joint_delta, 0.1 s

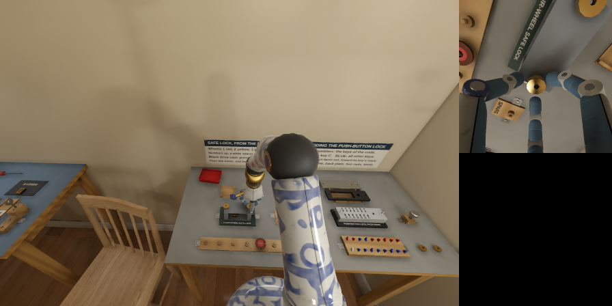R joints -13 38 -4 104 5 38 6, 518 79 92, 0 1 -100, 100 -2 0, 35, tips 0 -26 146, 22 12 147, -23 13 146. Torso joints 571. Base. Camera 25 154 806, 77 3 -64, 4 -100 0

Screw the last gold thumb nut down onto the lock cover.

R556502573496426504270501t500501500i500500500m500500500 B500500500
